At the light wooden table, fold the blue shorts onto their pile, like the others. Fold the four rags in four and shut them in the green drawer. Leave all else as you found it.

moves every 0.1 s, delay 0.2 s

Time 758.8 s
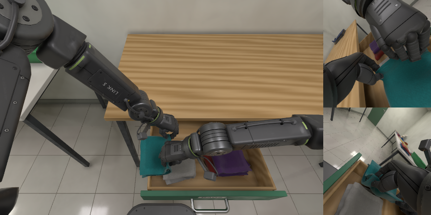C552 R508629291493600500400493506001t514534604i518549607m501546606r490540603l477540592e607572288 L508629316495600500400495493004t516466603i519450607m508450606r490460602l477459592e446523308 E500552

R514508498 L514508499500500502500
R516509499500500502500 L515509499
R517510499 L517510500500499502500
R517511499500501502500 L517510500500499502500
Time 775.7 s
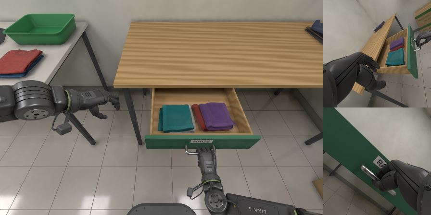C552 R541656310500574567500433574000t513538603i518545606m504539604r490543601l477551592e607606243 L459599323519597515426524438035t513484604i517437605m503437605r490437602l477435591e377538261 E500552

R500498498
R499498502
R499498506i497476487l501496499e497502498
R499498511r500497499e496503498
R500498516r500499500e496504499
R500497521m500494496r500501501
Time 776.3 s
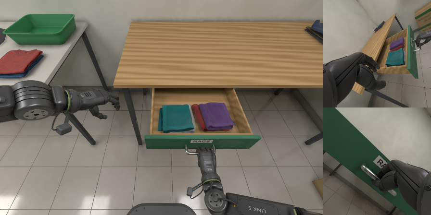C552 R541656311499574567499433574000t513538603i518543605m504537603r490540600l477550591e606607243 L459599323519597515426524438035t513484604i517437605m503437605r490437602l477435591e377538261 E500552

R500497524t505532479r500498499l501499500
R500497525
R500497526
R500496527
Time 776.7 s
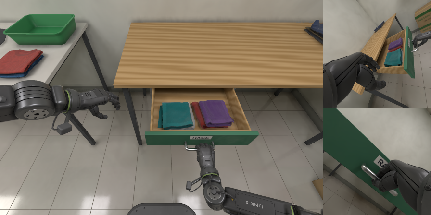C552 R541656317499574567500433574000t513538602i518542605m504537602r490540600l477549591e605608245 L459599324519597515426524438035t513484604i517437605m503437605r490437602l477435591e377538262 E500552

R500496529r501499500
R500496529
R500496530t506531480
R500496531
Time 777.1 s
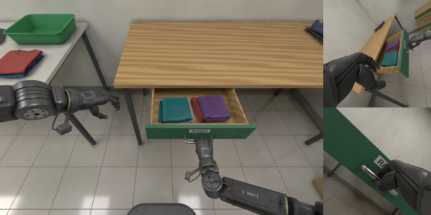C552 R541656326499574567500433574000t512538602i518542605m504537602r490539600l478549591e603609249 L459599324519597515426524438035t513484604i517437605m503437605r490437602l477435591e377538262 E500552

R500496532
R500496532e493500519
R500496533e492499520
R500496533
